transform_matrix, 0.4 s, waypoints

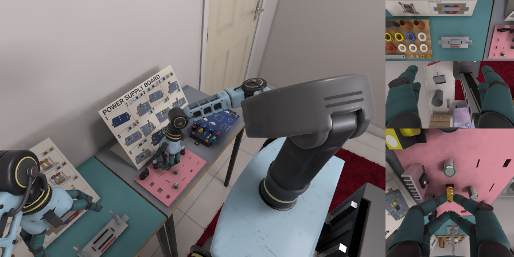R 456 -85 52, -1 42 -91, -100 -1 0, 8, tips 19 -11 130, 19 13 131, -19 6 129, -19 -6 129. L 383 282 319, 0 0 -100, 0 -100 0, 112, tips 19 66 131, 19 -66 131, -19 -66 131, -19 66 131. Base. Camera 70 247 814, 41 -55 -73, -79 -61 2
right matrix: 0.008 -1.000 -0.007 0.456 -0.906 -0.010 0.423 -0.085 -0.423 0.003 -0.906 0.052; gripper: 0.008; thumb: 0.019 -0.011 0.130; index: 0.019 0.013 0.131; middle: -0.019 0.006 0.129; ring: -0.019 -0.006 0.129
left matrix: 1.000 0.000 -0.002 0.383 0.000 -1.000 -0.002 0.282 -0.002 0.002 -1.000 0.319; gripper: 0.112; thumb: 0.019 0.066 0.131; index: 0.019 -0.066 0.131; middle: -0.019 -0.066 0.131; ring: -0.019 0.066 0.131
base: 0.000 0.000 0.000

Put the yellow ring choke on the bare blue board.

right matrix: 0.015 -1.000 -0.004 0.456 -0.905 -0.015 0.424 -0.085 -0.424 -0.003 -0.906 0.066; gripper: 0.000; thumb: 0.019 -0.003 0.127; index: 0.019 -0.003 0.124; middle: -0.019 -0.002 0.125; ring: -0.019 0.002 0.125
left matrix: 1.000 0.000 0.000 0.384 0.000 -1.000 -0.001 0.282 0.000 0.001 -1.000 0.319
